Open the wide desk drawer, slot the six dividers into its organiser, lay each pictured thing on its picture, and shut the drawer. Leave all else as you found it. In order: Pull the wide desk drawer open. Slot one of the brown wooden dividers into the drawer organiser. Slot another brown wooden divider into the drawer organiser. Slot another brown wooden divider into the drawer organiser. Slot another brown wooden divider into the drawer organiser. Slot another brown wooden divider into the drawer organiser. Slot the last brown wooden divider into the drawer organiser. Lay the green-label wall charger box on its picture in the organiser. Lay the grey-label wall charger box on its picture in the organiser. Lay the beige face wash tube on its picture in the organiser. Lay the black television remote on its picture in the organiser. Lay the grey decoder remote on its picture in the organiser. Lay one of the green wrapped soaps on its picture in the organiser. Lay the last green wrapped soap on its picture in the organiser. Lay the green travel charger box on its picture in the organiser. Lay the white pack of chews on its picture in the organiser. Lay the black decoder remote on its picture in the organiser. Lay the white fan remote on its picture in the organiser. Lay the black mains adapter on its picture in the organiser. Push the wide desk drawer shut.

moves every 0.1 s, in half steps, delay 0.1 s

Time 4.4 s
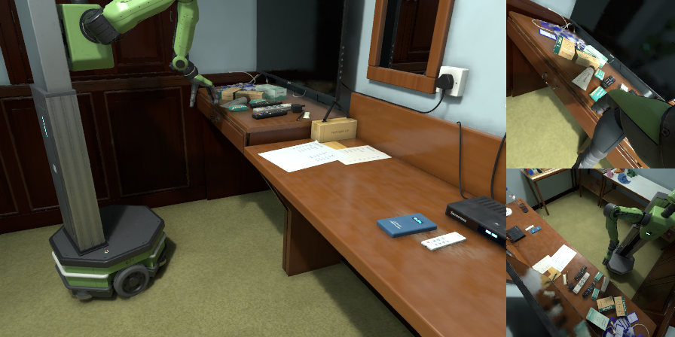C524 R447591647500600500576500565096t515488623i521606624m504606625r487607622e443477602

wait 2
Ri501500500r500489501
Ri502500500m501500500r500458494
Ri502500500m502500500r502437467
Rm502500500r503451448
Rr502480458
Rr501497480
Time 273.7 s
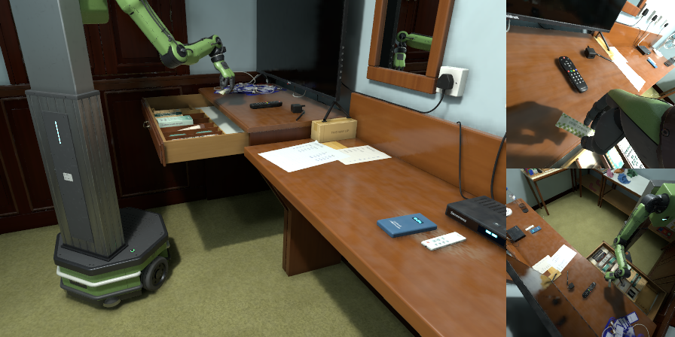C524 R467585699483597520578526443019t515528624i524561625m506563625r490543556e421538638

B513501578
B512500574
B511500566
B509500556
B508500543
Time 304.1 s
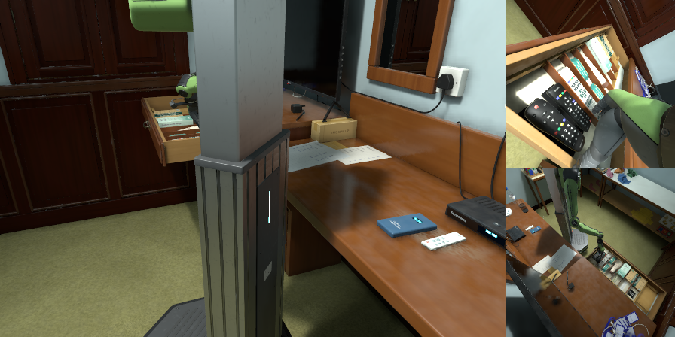C524 R451611610542591501468514594068t515489623i515600626m506544575r490540566e494536545

R476492502505458499500t500513495i500493498
R471498502507452500500t500511488i500491489
R468498500508450498500t501511485i501488482
R466496499511450497500t500505491i501490485
R468494495513450498500t501504494i501498493
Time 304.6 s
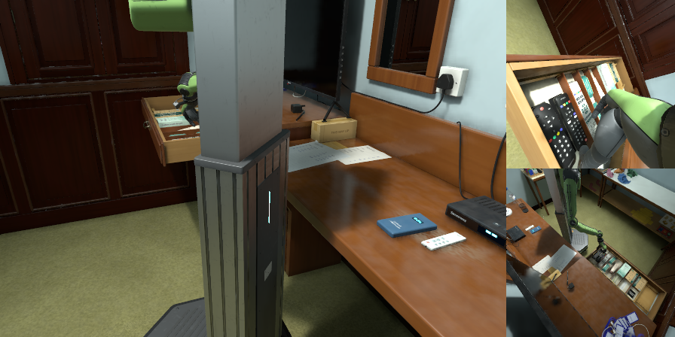C524 R444608612540589521437510577034t516513613i515581615m506544575r490540566e498536544

R466492494514450499500t500502499i500500501
R467490492515452497500t501509497i501494498m501500497r500500498
R466486491517454498500t499500500i500499499m500500499r500499500
R467486490519454499500t500507498i501491496m500500498r500500499
R468484488521454500500t500497499i500502500m500500501r500500501
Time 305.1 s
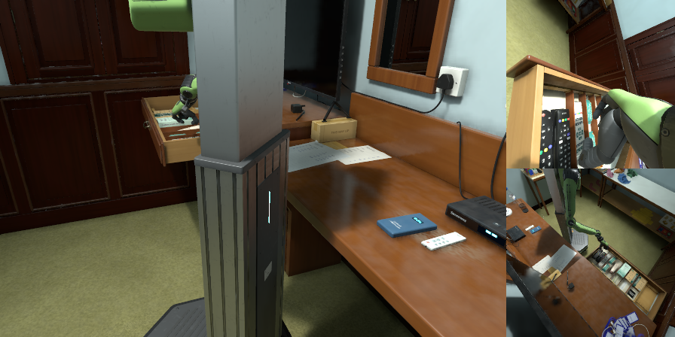C524 R435605611527584547410504543024t516520607i516574607m506544573r490540565e502536542

R469482486522458499500
R475484488517466498500t500497500
R483488490512478500500t500499500
R490494494506488501500
hold
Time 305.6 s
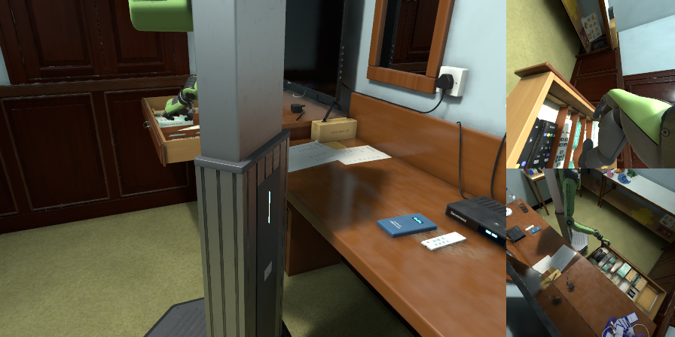C524 R427601609508574566401500512027t516518606i516576607m506544574r490540566e505535541

hold
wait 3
R503500499
hold
hold
hold
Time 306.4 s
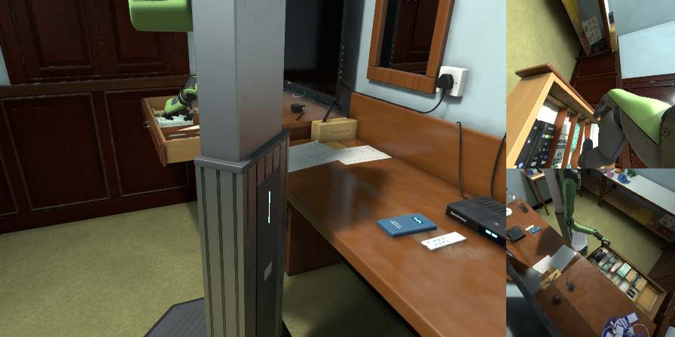C524 R427601609507574567401500510027t516518606i516576607m506544574r490540566e506535541

B500500498
B499500490
B499500479
R502500501 B498500466
B498500455
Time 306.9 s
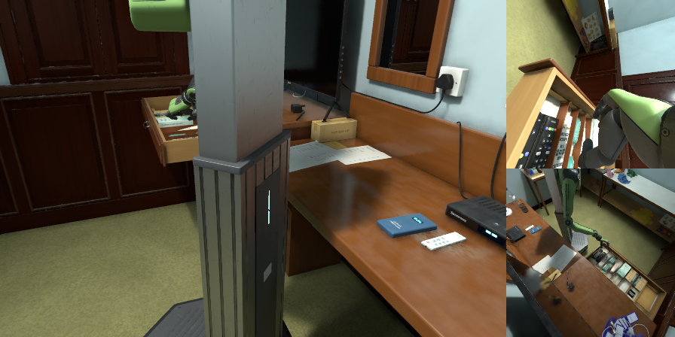C524 R433601611509574567401500514027t516518606i516576607m506544574r490540566e508535540

R503500499 B497500446
R503500499 B497500438
B496500431
B496500425
R503498499 B495500420
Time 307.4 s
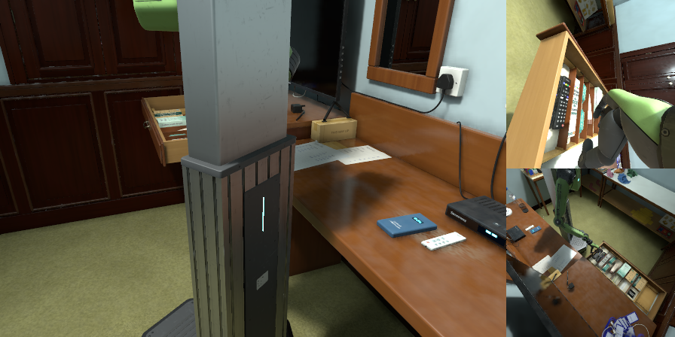C524 R473601615525574563407500537027t516518606i516576607m506544574r490540566e530535528

B495500416
B495500414
R500500500 B495500415
B495500418
B495500421
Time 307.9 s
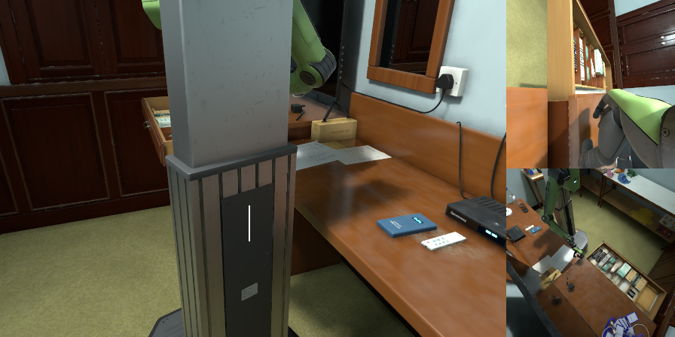C524 R519601609540574554420500560027t516518606i516576607m506544574r490540566e548535512

B495500426
B495500433
R497498501 B496500441
B497500451
B497500462
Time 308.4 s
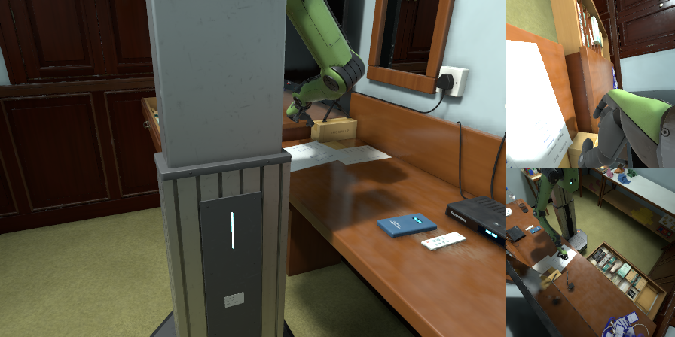C524 R556601593552574543437500578027t516518606i516576607m506544574r490540566e562535491

R498500503 B498499473
B499499484
R496500502 B498499494
B493499500
B486499498
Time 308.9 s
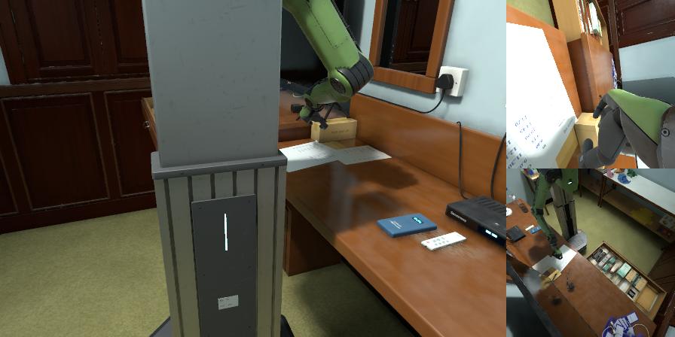C524 R566601587555574539442500582027t516518606i516576607m506544574r490540566e566535483

B477500492
B469500485
B461501481
B454501479
R502500497 B447502478
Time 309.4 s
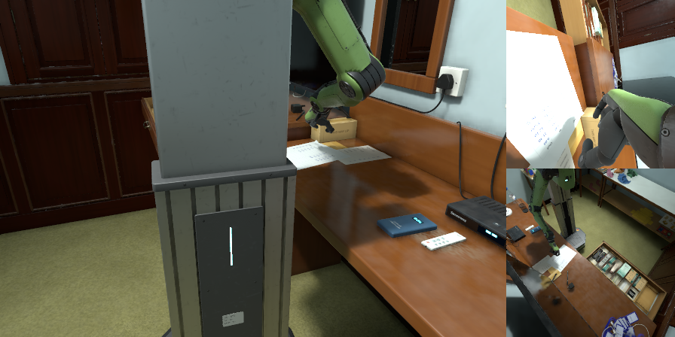C524 R571601572555574538443500582027t516518606i516576607m506544574r490540566e569535470

B442502477
B437503477
B433503478
B429503479
B427503480
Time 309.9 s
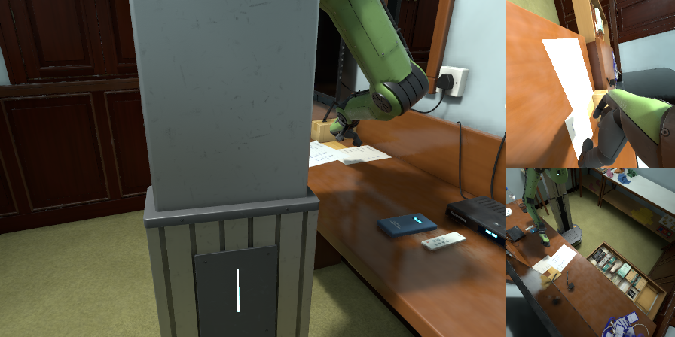C524 R589601530558574534449500586027t516518606i516576607m506544574r490540566e581535426

B426503480
B426503481
B427503483
B429503485
B431502487
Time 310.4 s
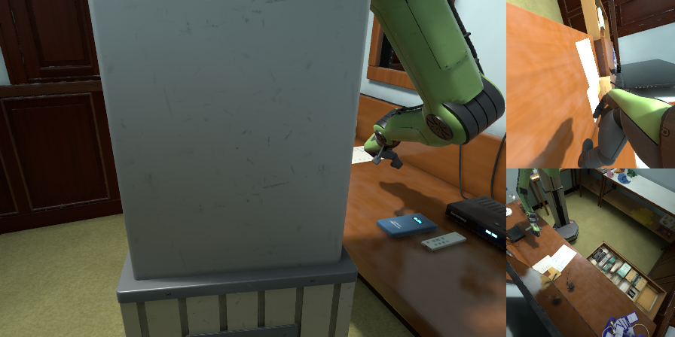C524 R604601489560574530455500589027t516518606i516576607m506544574r490540566e587535390

B435502488
B440502488
R499500502 B445502489
B451502492
B458501493
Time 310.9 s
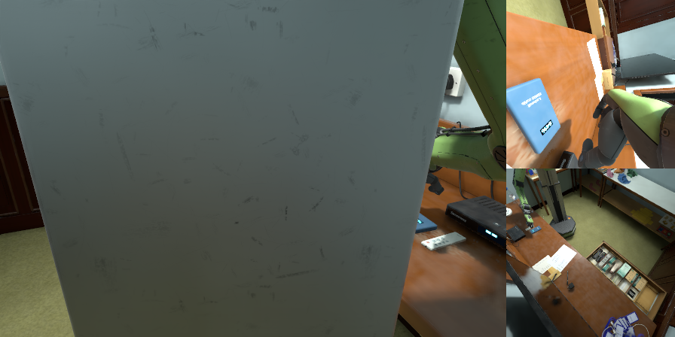C524 R613600451562574527460500592027t516518606i516576607m506544574r490540566e592535352

B466501495
B475501496
B483501497
B491501499
hold
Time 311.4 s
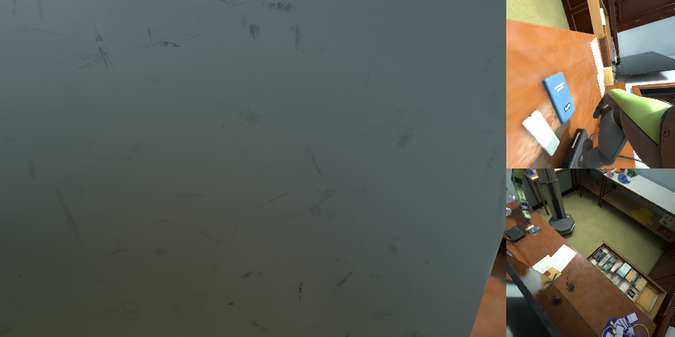C524 R616600434562574526461500592027t516518606i516576607m506544574r490540566e593535334

hold
hold
hold
hold
hold
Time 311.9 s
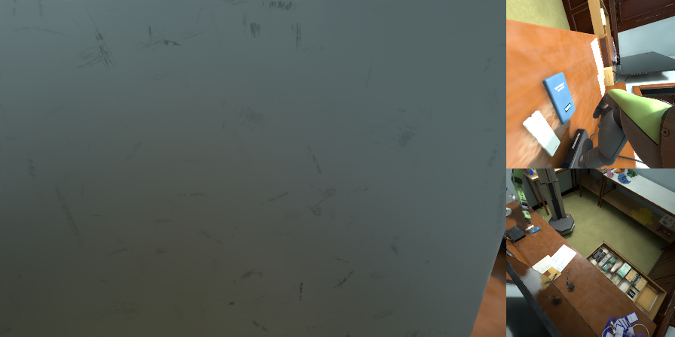C524 R616601435562574526461500592027t516518606i516576607m506544574r490540566e593535333

hold
hold
R499520495499500502500 B500500500
R498544487t500499500i500501500
R498566483498500503500
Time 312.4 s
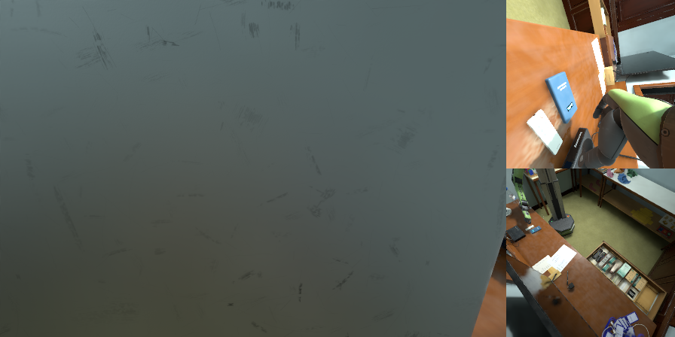C524 R616603434562574526462500592027t516518606i516576607m506544574r490540566e593536333

R498576480498500503500
R498580480
R498576480499498502500
R498558487
R498540492
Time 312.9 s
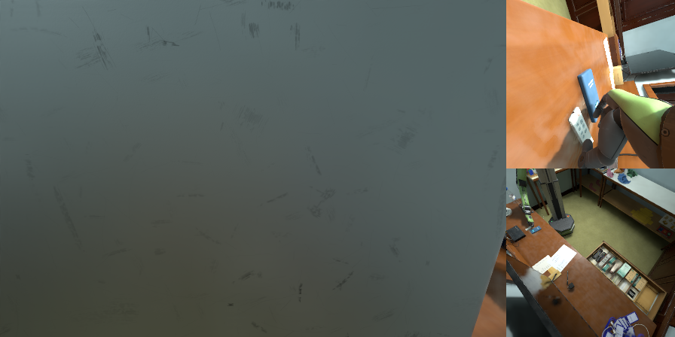C524 R616623429560576525461500592028t516517606i516577607m506544574r490540566e584541337

R498518499
R498506499
hold
hold
R500502500
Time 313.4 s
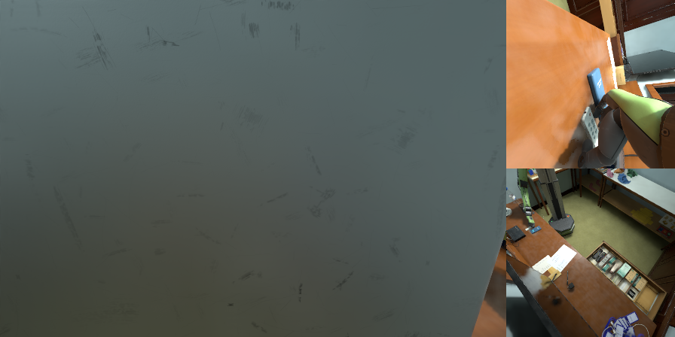C524 R616626428560576525461500592028t516517606i516577607m506544574r490540566e582543340

R501504498
R500508500502502501500
R501510498
R500514500t500499500
R500500500i500501501
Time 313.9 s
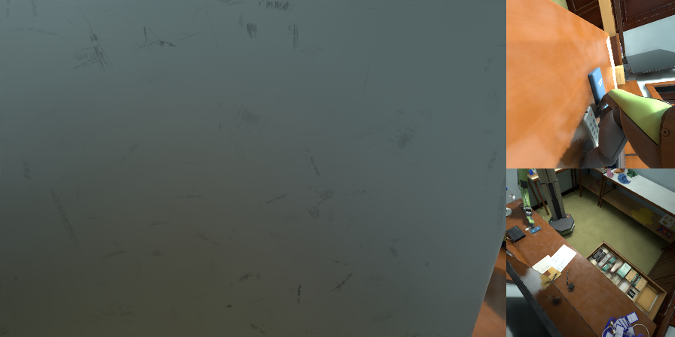C524 R616627428559576526461499592028t515518606i516577607m506544574r490540566e581543341

Rt502498501i500501501
hold
R500500500500500500500
hold
hold
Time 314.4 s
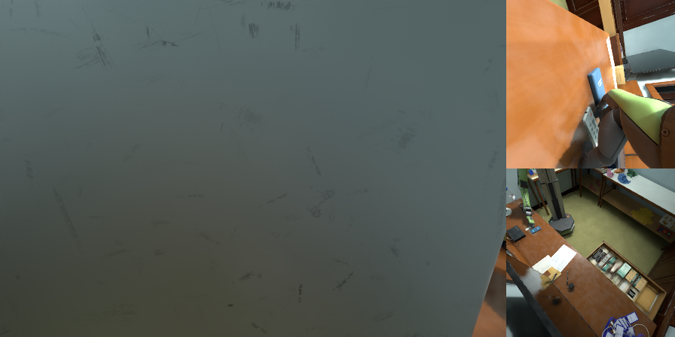C524 R616627428559576525461500592029t516516607i516577608m506544574r490540566e582543341

Rt501504500i500495500
R501502498t501505500
Rt501506500i500495500
Ri501495500
Ri501495500
Ri501495500
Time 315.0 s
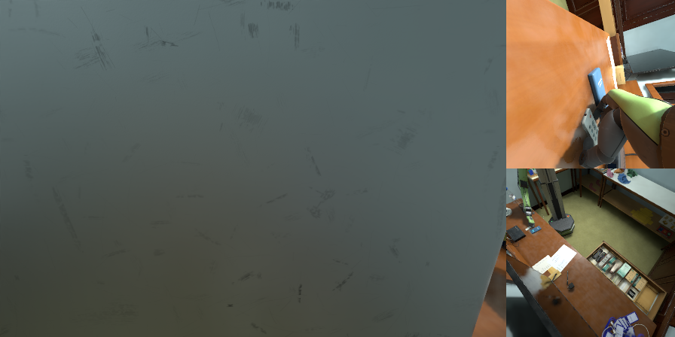C524 R616627428559576525461500592021t516521607i517571608m506544574r490540566e582543340

Rt501502500i501495500
Rt501501500i500499500
Rt500503499i500497499r500500499
Rt501506498i501495498m500500497r500500497
Rt501508497i501492496
Rm500500497r500500497
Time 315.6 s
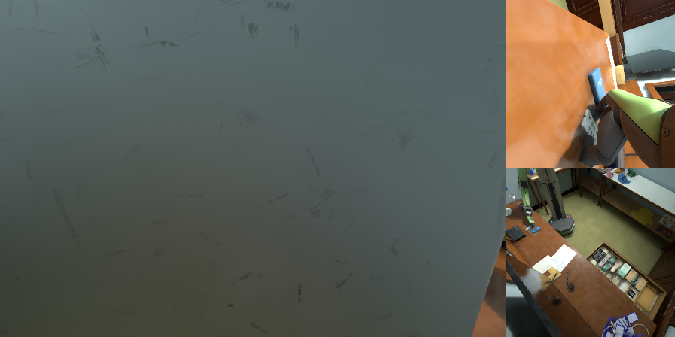C524 R616627428559576525461499592017t516524607i517568608m506544573r490540565e582543340

Rt501508498i502490497m500500497r500500497
Rm500500497
Rm500500497r500500497
Ri501490496m500500497
Rm500500497r500501497
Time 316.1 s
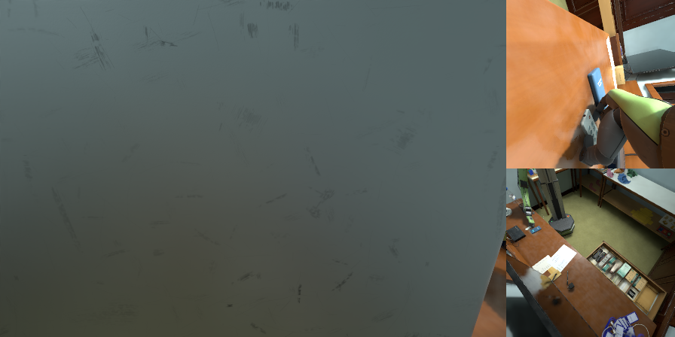C524 R616627428559576525461499592017t517524607i518568608m506544568r490540560e582543340

R500494500
R500478500m500500497r500501498
R502458501t500507497i502491496m500501498r500501499
R502438501500500500500t499504498i501494497m500501498r500501499
R502422501500502500500t499503499i501495498r500501499
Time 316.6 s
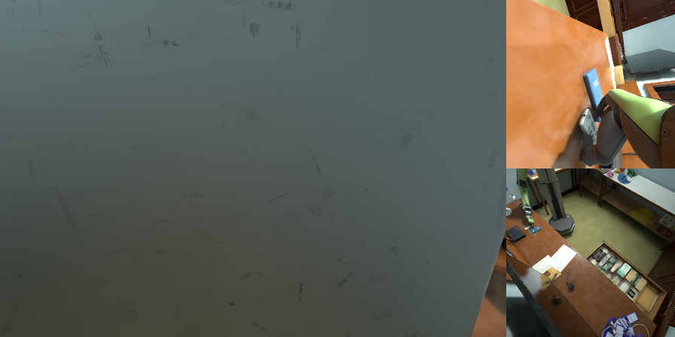C524 R616623428559577525461500592017t517524607i517567608m506544564r490542557e584542337

R504412505500504500500m500500501r500501500
R514414515498510499500
R529424533497520498500r500500501
R542438550496532500500
R550454562494540503500
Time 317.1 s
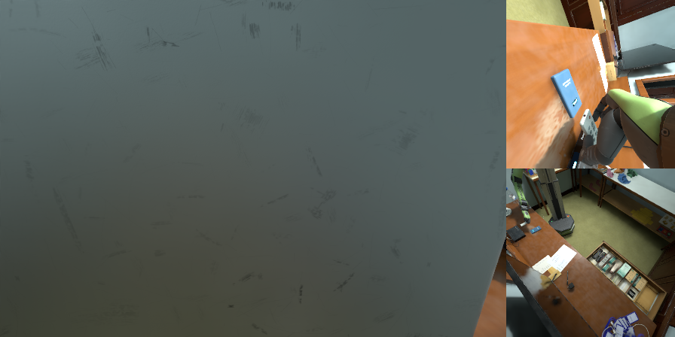C524 R619602431561577519468501595017t517524607i517568608m506545564r490543556e594534332

R550464564493546505500t499503498i501494497
R542464564490548508500t499504498i501493497
R532460560490548513500t499505498i501492497m500500499r500500499
R522454554489546515500t500506498
R510454546491540516500t500507497i502490496
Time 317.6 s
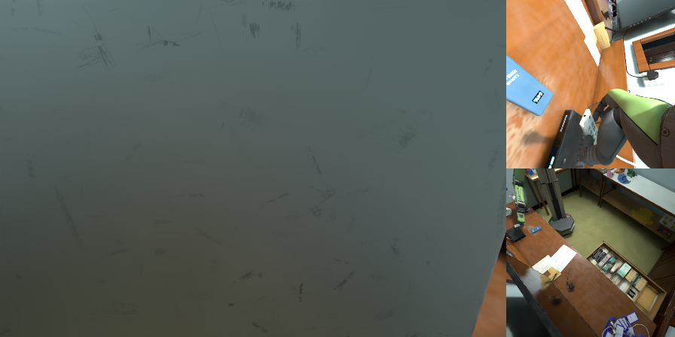C524 R630592446558581489508508599017t517524607i517568608m506545564r490543557e591535356

R501460533493530512500t500508497
R499474518495518509500t500505498i502492497r500501500
R499488506498508503500t500502499i501494498
hold
Rm500500501r500499501
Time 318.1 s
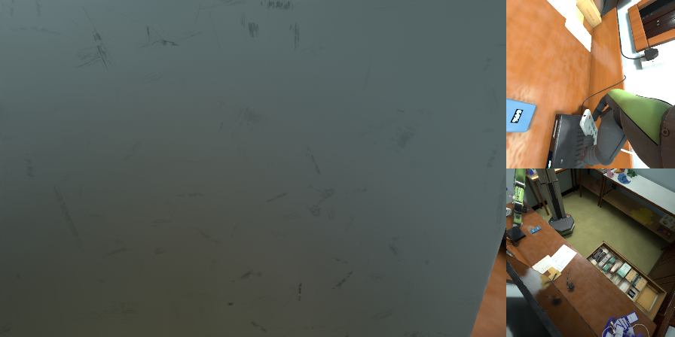C524 R630584453545585472530516594017t517524607i518568608m506545563r490543556e588531372

Rt499503499
hold
hold
R500498500
hold
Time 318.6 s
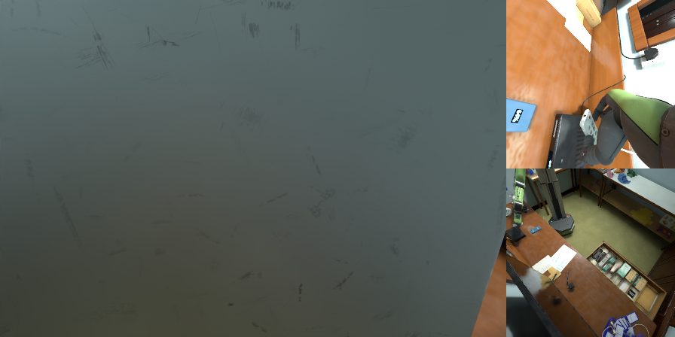C524 R630584453545585472530515594017t516524607i518568608m506545564r490542557e588531372

hold
R499500502
hold
hold
B502500501
B506500503
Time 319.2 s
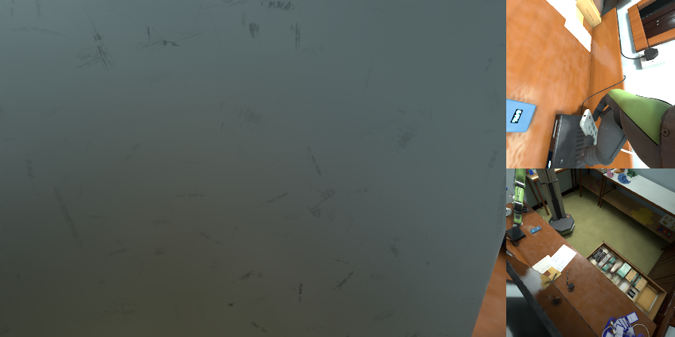C524 R630584453545585472530515594017t516524607i518568608m506545564r490542557e588531372

B512500505
B517500506
B522500508
B526500510
B531500512
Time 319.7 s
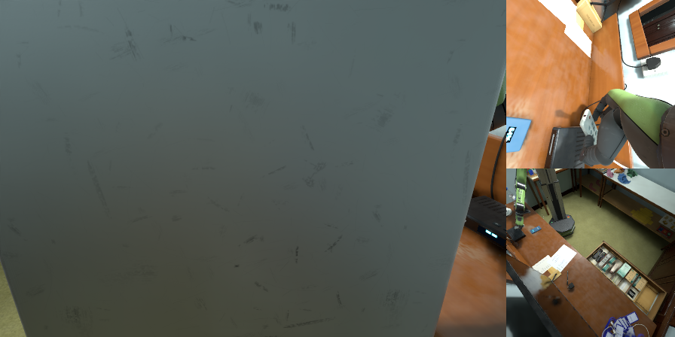C524 R626584464546585473527515595017t516524607i518568608m506545564r490542557e586531380

B536500514
B541501516
B545501518
B549501519
B553501520
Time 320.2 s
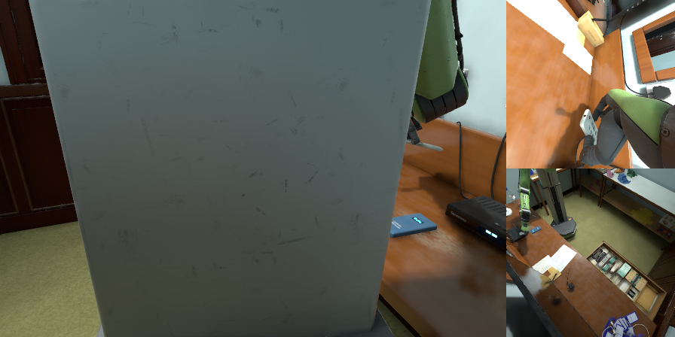C524 R616584491547585476522515596017t516524607i518568608m506545564r490542557e581531404

B556501523
R499500502 B560501524
B564501526
B566502527
B569502528
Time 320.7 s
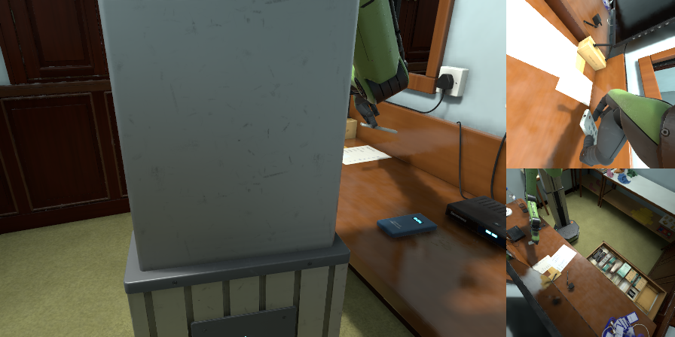C524 R598584531549585480513515598017t516524607i518568608m506545564r490542557e571531441

B571502528
B573502528
B574502530
B576502530
B577502531
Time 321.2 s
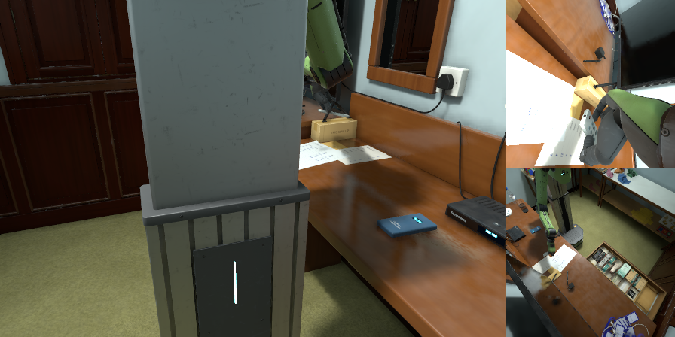C524 R570584578551585485503515599017t516524607i518568608m506545564r490542557e553531484

B577502532
B578503532
R498498499500500500500 B579503532
B578502530
B577502529
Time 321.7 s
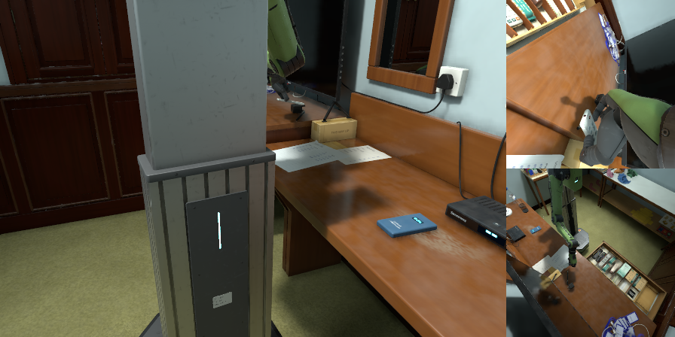C524 R535584625552585491491516598017t516524607i518568608m506545564r490542557e529531530

B576502530
B575502531
B574502529
B571502529
B569502528
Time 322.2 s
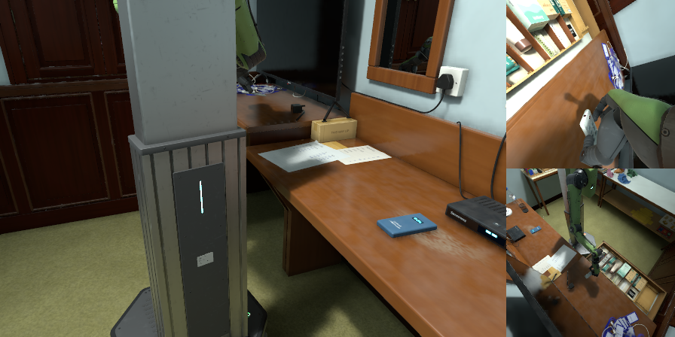C524 R496584666553585497481516597017t516524607i518568608m506545564r490542557e501530571

B567502527
B564502525
B561502523
B557502522
B553501520
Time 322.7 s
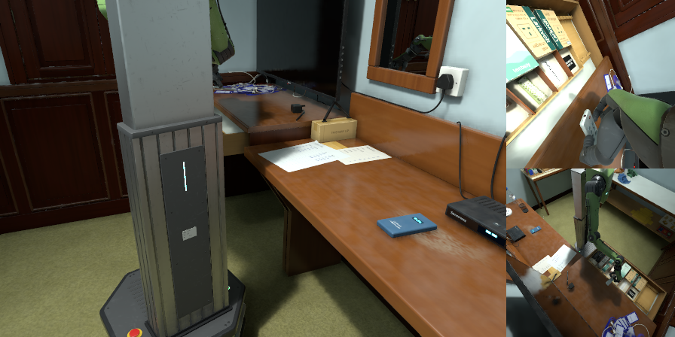C524 R456584700553585502471516594017t516524607i518568608m506545564r490542557e467530610

B549501519
R504498498 B546501518
B542501517
B537501514
B532501512
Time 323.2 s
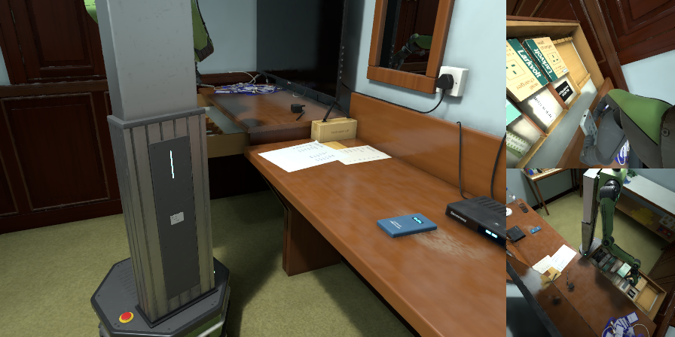C524 R432584718553585506465516592017t516524607i518568608m506545564r490542557e450530627

B527501510
B522501507
B518501506
B513500504
B508500503
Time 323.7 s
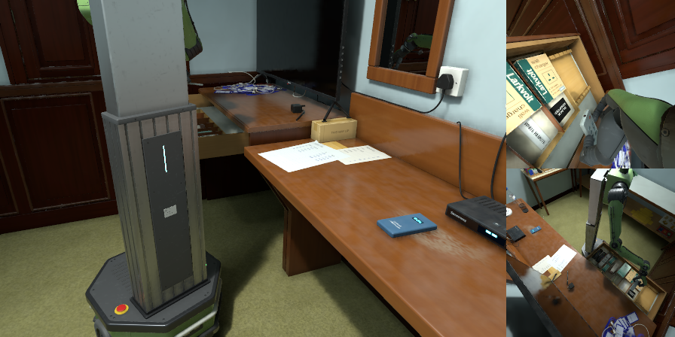C524 R417584728553585507462516591017t516524607i518568608m506545564r490542557e437530638

hold
hold
hold
hold
hold
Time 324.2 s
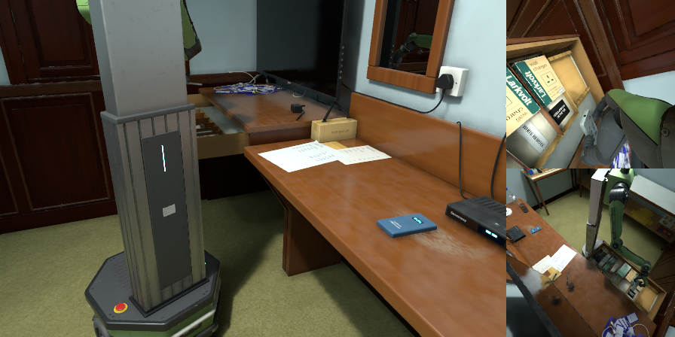C524 R417584729553585508462515591017t516524607i518568608m506545564r490542557e436530639

hold
hold
hold
hold
R500506500e500506500
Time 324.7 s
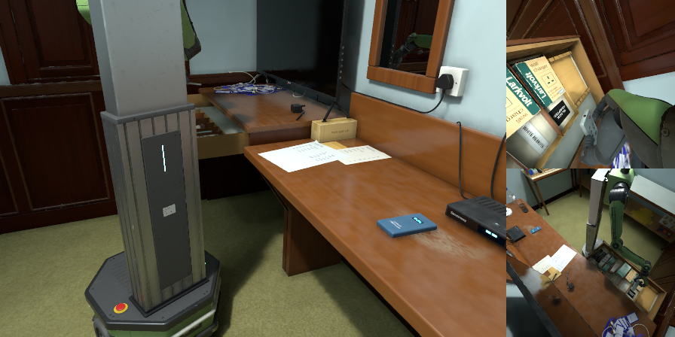C524 R416584729553585508462515591017t516524607i518568608m506545564r490542557e435530639

R500520500e500522500
R500538500e500536500
R500550500e498544499
R497552501e497546501
R498548499e498546499
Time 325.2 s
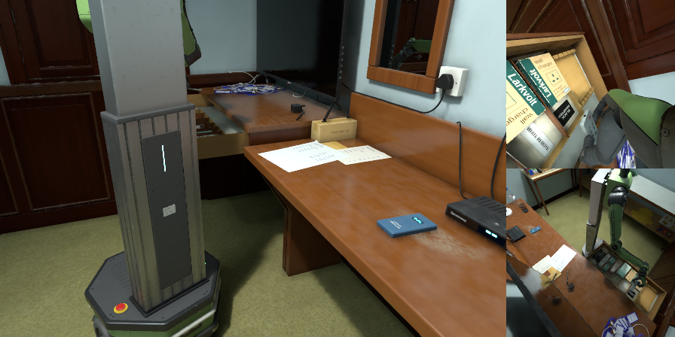C524 R416593729552585507462516591017t516524607i518568608m506545564r490542557e435537639

R498536499e502544501
R500520500e504530500
hold
hold
hold
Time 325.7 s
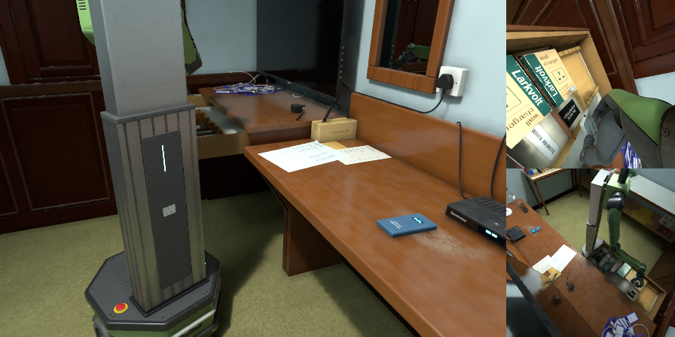C524 R416599729552585508462515591017t516524607i518568608m506545564r490542557e435545640

hold
R509522489
R516546477501500503500
R524572468500500504500
R524582468499500506500
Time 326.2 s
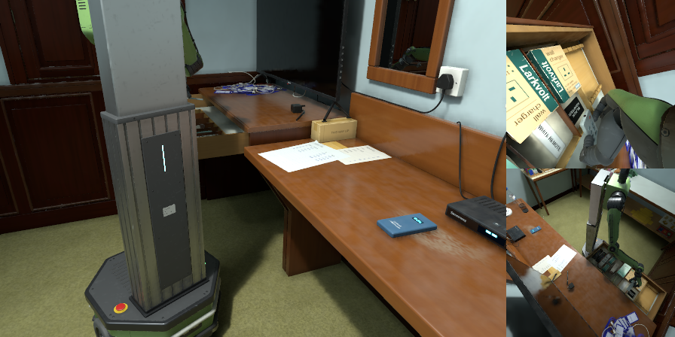C524 R418605726552585508462515591017t516524607i518568608m506545564r490542557e437547638

R516574477499500506500
R507556488499500506500
R502530497t500503499i501493497
Rt500502499i501494497
R500500500500500500500
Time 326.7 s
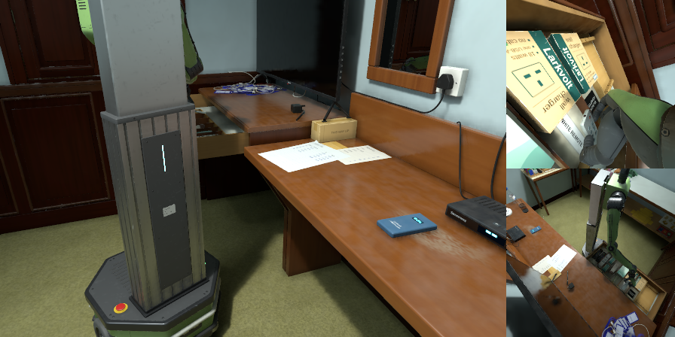C524 R421620722548587507461514591017t516524607i518568608m506545564r490542557e437550634

hold
hold
hold
R499510502499500502500
R500522500
R500528500498500503500
